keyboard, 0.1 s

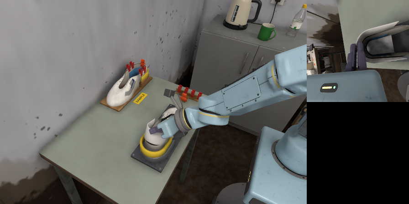R 29 506 430, -79 60 12, 46 45 77, 4. Camera 638, 3 67 74, 100 -5 0

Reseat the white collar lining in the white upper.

> a1 f2 s2 i2 l1 x4
